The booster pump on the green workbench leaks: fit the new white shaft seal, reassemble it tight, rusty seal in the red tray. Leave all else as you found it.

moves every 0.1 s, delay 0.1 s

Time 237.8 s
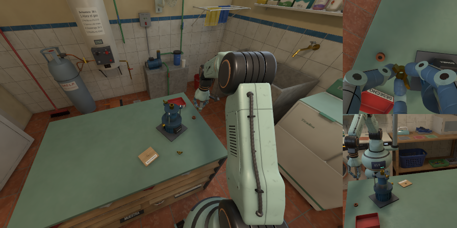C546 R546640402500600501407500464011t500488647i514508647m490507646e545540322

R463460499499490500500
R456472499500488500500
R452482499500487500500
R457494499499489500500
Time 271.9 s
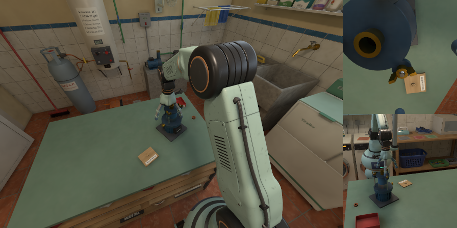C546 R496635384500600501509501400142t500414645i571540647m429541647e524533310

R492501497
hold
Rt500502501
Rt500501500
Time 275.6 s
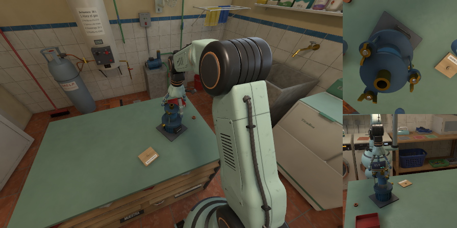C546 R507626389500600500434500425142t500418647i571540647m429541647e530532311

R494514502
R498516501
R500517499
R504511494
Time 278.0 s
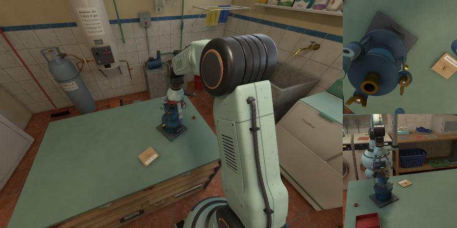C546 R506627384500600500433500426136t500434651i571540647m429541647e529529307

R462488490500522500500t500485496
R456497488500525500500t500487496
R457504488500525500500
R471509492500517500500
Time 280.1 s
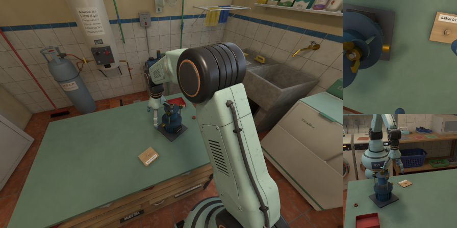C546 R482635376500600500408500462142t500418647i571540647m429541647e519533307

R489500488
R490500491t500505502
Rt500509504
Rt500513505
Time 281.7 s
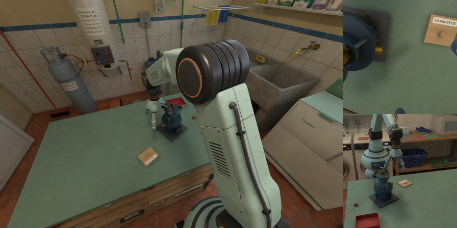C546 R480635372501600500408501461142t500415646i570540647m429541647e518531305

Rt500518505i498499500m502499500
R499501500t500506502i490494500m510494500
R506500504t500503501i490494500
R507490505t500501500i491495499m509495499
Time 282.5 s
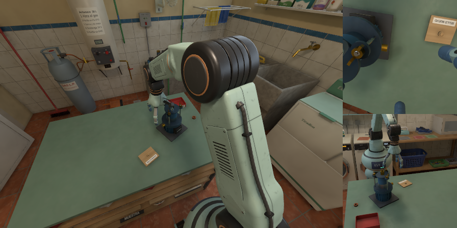C546 R483627374500600500408500462122t500418647i554531647m446532647e521529303

R528478523i490494500m510494500
R539483531i490494500m510494500
R545489536i490494500m510494500
R548493539i490494500m510494500
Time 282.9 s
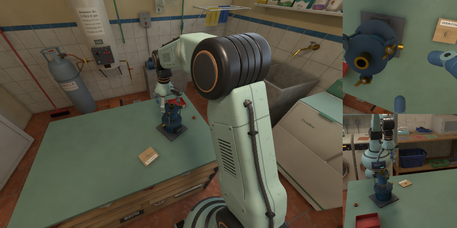C546 R494617383500600500408500462104t500418647i542524647m457525647e526529305

R548496539i489494500m511494500
R548499539i489494500m511494500
R548502538t500517501i491495497m509494497
R548509538t500510500i499499500m502499500
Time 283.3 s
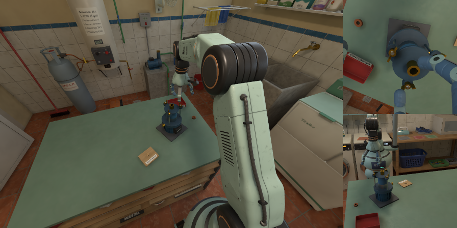C546 R516615400500600500408500462085t500418647i530517647m470518647e533536316

R545517536t500517499i499499500m502499500
R541529533t500518499i500500501
R534539528t500519499
R526549522t500515499
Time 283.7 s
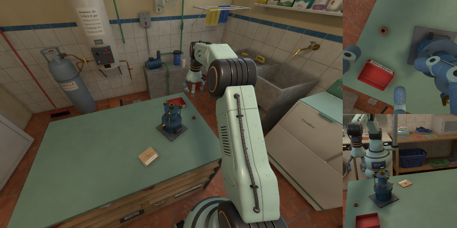C546 R536622415500600500408500462065t500439647i526515646m474515646e541549329

R520556517t500512500
R513559511501500500500t500512500
R508562507t500512500
R504562504t500512500
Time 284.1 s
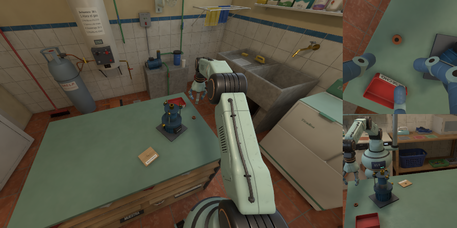C546 R545645423500600500408500462052t500457647i526515646m474515646e545564338

R501560501t500509498i487493496m513493496
R500551500t500527489i466481479m534480479
R499540500t500502500i500500501m500499500
R499521500t500496503i513508505m487507505
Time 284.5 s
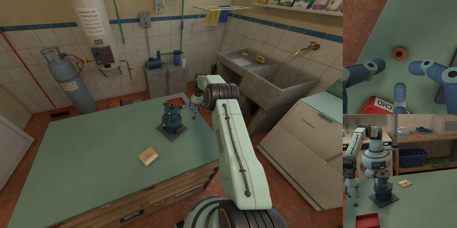C546 R547671424500600500408500462020t500475644i512507641m488507641e546576343

R500508499i519512509
hold
hold
R500511501
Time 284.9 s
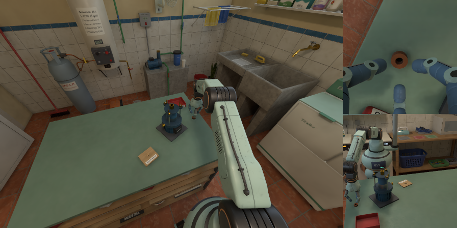C546 R547677424500600500408500462040t500471646i524514646m476513646e546579344

R500522501
R500526501
R500521501
R500512500
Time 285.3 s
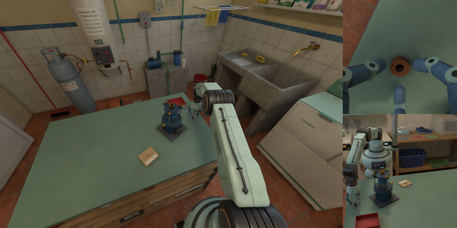C546 R547684424500600500408500462042t500471647i525515647m475514646e546585345

hold
hold
Rt500505500i495497500m504498500
hold
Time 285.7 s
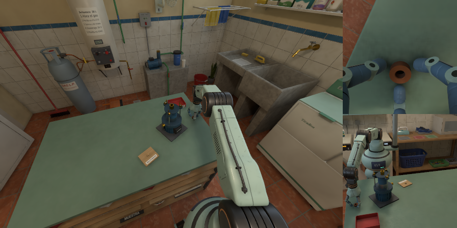C546 R547687424500600500408500462042t500471647i525515647m475514646e546587346

Rt500505500i495497500m504498500
Rt500505500i495497500m504498500
Rt500505500i495497500m504498500
Rt500505500i495497500m504498500
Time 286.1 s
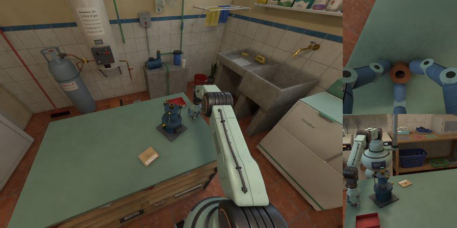C546 R547687424500600500408500462029t500478647i519511647m480512646e546587345

Rt500502500i497498499m504498500
Rt500502499i497498498m502499499
Rt500506497i491495495m507496496
Rt500510495i487492493m512493494
R500499500t500512495i486491493m513492494
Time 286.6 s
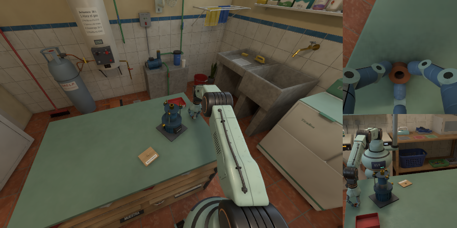C546 R547687424500600500408500462025t500480647i517510647m482511646e546587345

R500489500
R500477499
R500462499
R500449499
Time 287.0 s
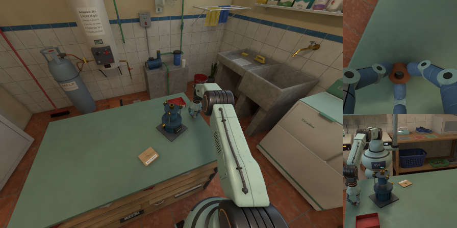C546 R547683424500600500408500462023t500480646i516510646m483510646e546583345

R500443497
R500440496
R500440493
R500440490
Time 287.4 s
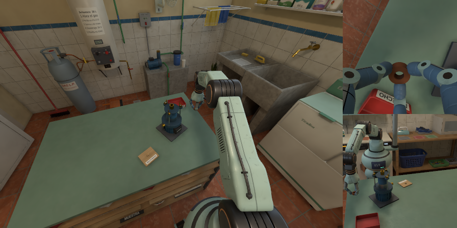C546 R547659423500600501408500462023t500480646i516510646m483510646e546568340

R501443486
R501443482
R500448475
R500455468
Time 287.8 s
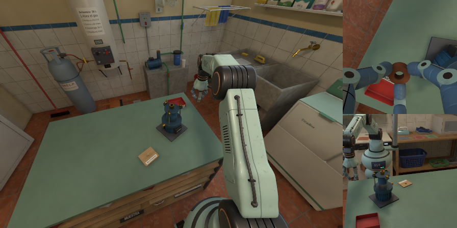C546 R547633417500600501408500462023t500480646i516510646m483510646e546552331

R500467462
R500480459i488490494m512492494
R501493463
R501502471
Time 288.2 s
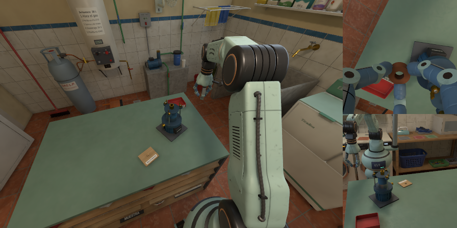C546 R547618402500600501408501462023t500480646i516510646m483510646e545534316

R500510483
R500514493
R500510499
hold
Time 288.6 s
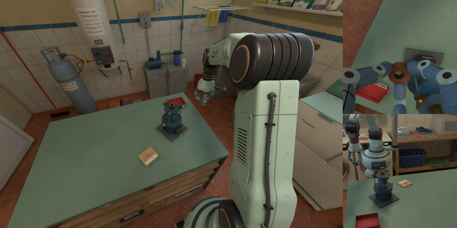C546 R547621393500600501408500462023t500480646i517509647m483510646e545530310

hold
hold
hold
B499498502
B498496505
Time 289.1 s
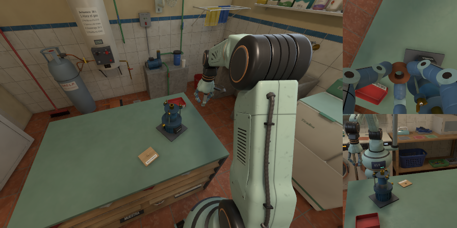C546 R547622393500600500408500462023t500480646i517509647m483510646e545530311

B497494508
B497492511
B496489514
B495488516
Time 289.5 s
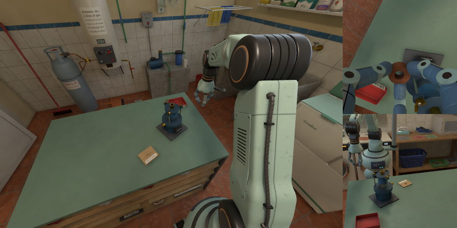C546 R547622393500600500408500462023t500480646i517509647m483510646e545530311

Rm511491494 B494486518
R500500499 B493484520
B492482523
B492480526
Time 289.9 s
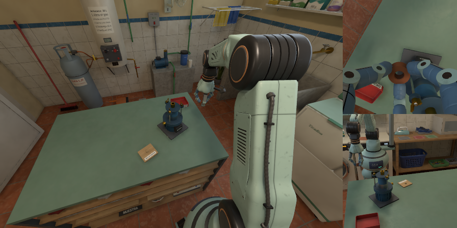C546 R547622393500600500408500462023t500480647i516509647m483509646e546530311

B492478528
B491477529
B489475532
B489473535
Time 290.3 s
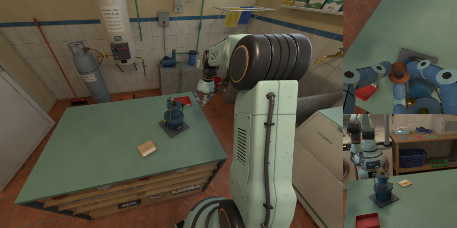C546 R547622393500600500408500462023t500480647i516509647m483509646e545530310

B489471537
B488470538
B488469539
B487467542
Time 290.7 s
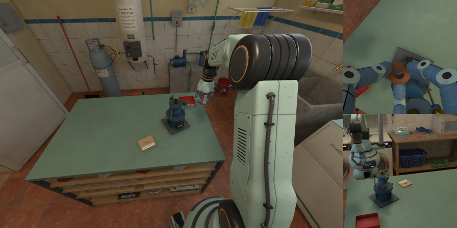C546 R547622393500600500408500462023t500480647i516509647m483509646e545530310

B487466543
B486464545
B486464545
B486463546
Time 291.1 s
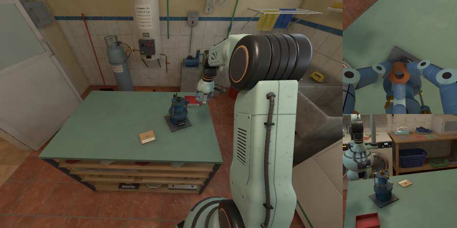C546 R547622393500600500408500462023t500480647i516509647m483509646e545530311

Ri489490494m511492494 B486462549
B485461550
B485460551
B485459551
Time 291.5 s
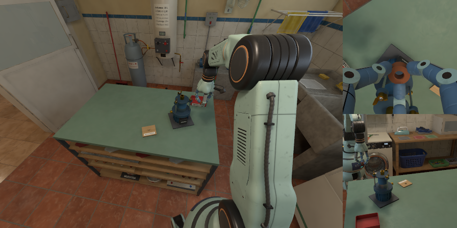C546 R547622393500600500408500462023t500480647i517509647m483509646e545530311

B484459551
B484460552
B485460552
B485459552
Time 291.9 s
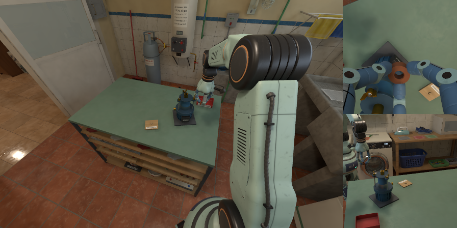C546 R547622393500600500408500462023t500480647i517509647m483509646e545530311

B485459551
B484459552
B484459552
B485460551
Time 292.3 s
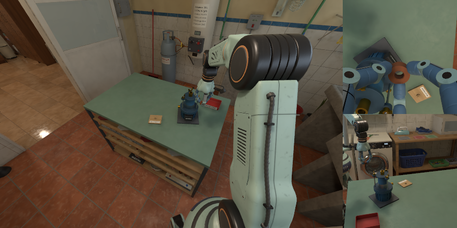C546 R547622393500600500408500462023t500480647i517509647m483509646e545530310

B485460550
B485460550
B485461549
B486462548
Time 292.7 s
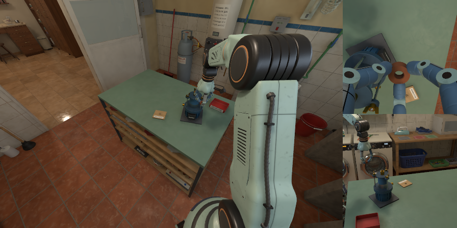C546 R547622393500600500408500462023t500480647i517509647m483509646e545530311

B486463548
B486464547
B486465545
B487466543
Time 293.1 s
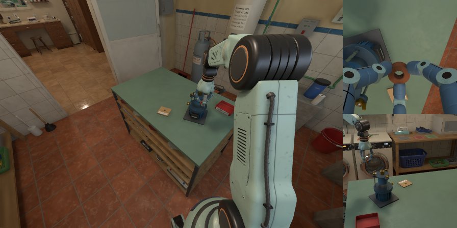C546 R547622393500600500408500462023t500480647i517509647m483509646e545530310

B487467542
B487468540
B488470538
B489471537
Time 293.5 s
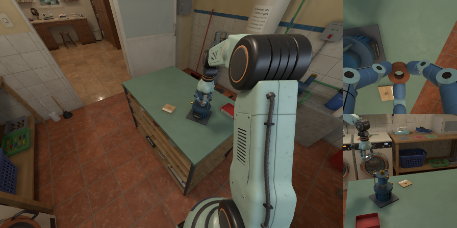C546 R547622393500600500408500462023t500480647i517509647m483509646e545530311

B489473535
B490475532
B491476530
B491478529
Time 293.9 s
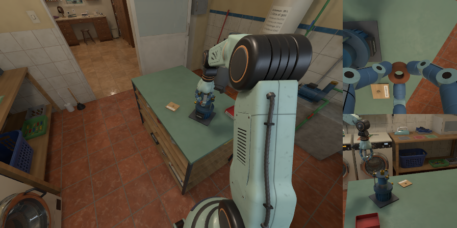C546 R547622393500600500408500462023t500480647i517509647m483509646e545530311

B492480526
B492481524
B493483521
B494485519
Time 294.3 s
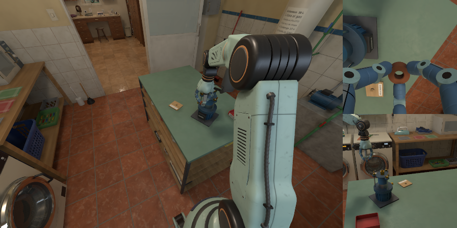C546 R547622393500600500408500462023t500480647i517509647m483509646e545530311

B495487516
B495489514
B496492511
B497494508
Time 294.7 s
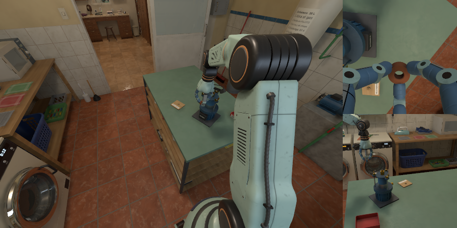C546 R547622393500600500408500462023t500480647i517509647m483509646e545530310

B498496506
B499498503
hold
hold
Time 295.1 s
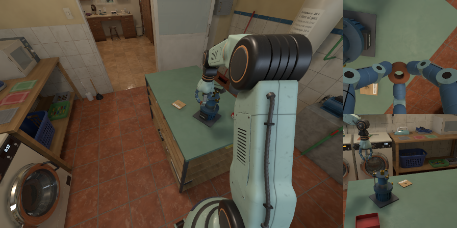C546 R547622393500600500408500462023t500480647i517509647m483509646e545530310

R508497502500509500500
R518493505501520500500t500512494m510492494
R530493508502533499500
R538495510503543499500
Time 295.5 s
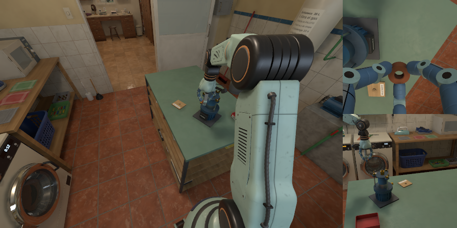C546 R551621394500600501403500475023t500480647i517509647m483509646e547530311

R543498512503548500500
R544498513503550500500
R544499512504550501500
R544500512504550501500
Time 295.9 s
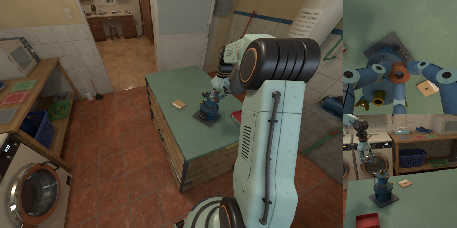C546 R569619399502600504410500544023t500480646i517509647m483509646e553533314

R545501512504551501500
R545502513504551502500
R544504513505550502500
R545507512505550502500m509492495
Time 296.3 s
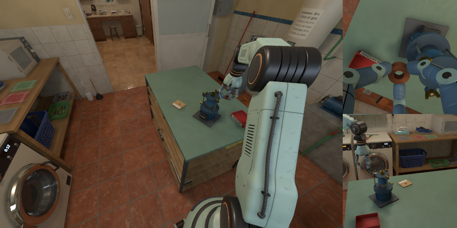C546 R588620404504600507465494593023t500480646i517509647m483509646e562538318

R544509512505550503500
R544512512506550504500
R544518512506550504500
R544523513506550504500
